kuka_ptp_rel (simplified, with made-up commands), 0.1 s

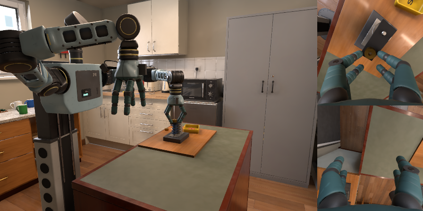R joints 128 59 -113 90 -71 101 119, 481 -339 1144, 0 0 -100, 0 100 0, 112, tips 19 -66 131, 19 66 131, -19 66 131, -19 -66 131. L joints 92 31 -93 84 -88 89 73, 526 127 990, -1 0 -100, 94 35 -1, 31, tips 18 23 131, 19 -24 131, -19 -23 131, -19 23 131. Torso joints 720. Base. Camera 730 -905 1253, -27 95 -18, 96 27 -1

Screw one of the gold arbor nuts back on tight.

R: PTP_REL {A1 0.18, A2 -0.19, A3 0.12, A4 -0.31, A5 0.14, A6 0.31, A7 -0.08}
L: PTP_REL {A1 0.94, A2 0.08, A3 -0.94, A4 -0.55, A5 0.89, A6 -0.36, A7 11.14}
L: GRIP(30.8)
SET_torso({t1 -2.6})
